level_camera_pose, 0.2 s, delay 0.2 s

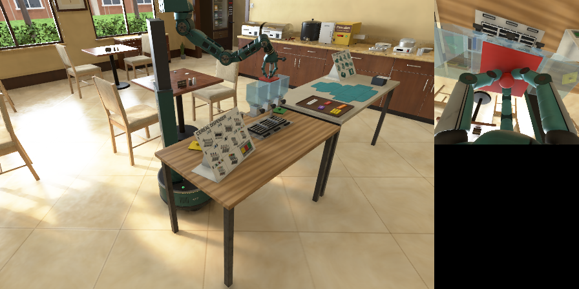R 349 486 1743, 0 100 1, -89 0 -46, 21, tips 0 -19 152, 16 9 152, -16 9 152. Base. Camera 1613, -1 51 86, 100 2 0
R587622686500600501411500454021t500500500i500500500m500500500 B500500500

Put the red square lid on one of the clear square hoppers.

R587624686500600501411500454006t500519490i475486484m525486484
